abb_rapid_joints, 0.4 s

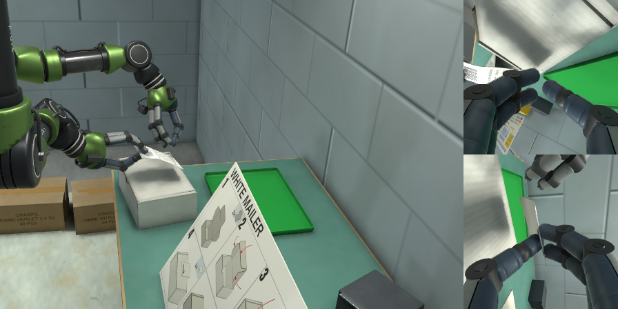R joints -61 -11 92 -40 -74 85, 428 -17 980, 95 -26 -18, 17 -5 98, 0, tips 0 -6 144, 12 6 146, -12 9 144. L joints -7 9 80 27 -61 -153, 535 22 967, -21 -68 -71, 92 10 -37, 3, tips 0 10 145, 12 -10 147, -12 -10 147. Torso joints 814. Base. Camera -118 -1009 1585, 57 68 -47, 78 -62 6
T_ROB_R: MoveAbsJ [-60.5,-11.0,91.9,-40.3,-74.0,85.0], vmax, fine, tool0;
T_ROB_R: g_MoveTo 0.0;
T_ROB_R: Set_thumb [0.0,-5.6,144.3];
T_ROB_R: Set_index [11.5,5.6,145.9];
T_ROB_R: Set_middle [-11.5,8.6,144.1];
T_ROB_L: MoveAbsJ [-7.2,9.2,80.3,27.1,-60.5,-152.5], vmax, fine, tool0;
T_ROB_L: g_MoveTo 3.2;
T_ROB_L: Set_thumb [0.0,10.5,145.1];
T_ROB_L: Set_index [11.5,-9.7,146.8];
T_ROB_L: Set_middle [-11.5,-9.9,146.5];
Set_torso [814.2];
Set_base [0.0,0.0,0.0];

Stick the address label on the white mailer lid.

T_ROB_R: MoveAbsJ [-58.8,-13.0,89.9,-40.3,-65.8,85.7], vmax, fine, tool0;
T_ROB_R: Set_thumb [0.0,2.8,140.8];
T_ROB_R: Set_index [11.5,-5.4,140.8];
T_ROB_R: Set_middle [-11.5,-0.2,140.1];
T_ROB_L: MoveAbsJ [-8.0,8.9,80.3,26.8,-59.8,-151.9], vmax, fine, tool0;
T_ROB_L: g_MoveTo 3.7;
T_ROB_L: Set_thumb [0.0,10.8,145.2];
T_ROB_L: Set_index [11.5,-10.0,147.0];
T_ROB_L: Set_middle [-11.5,-10.2,146.6];
Set_base [0.1,0.1,0.0];
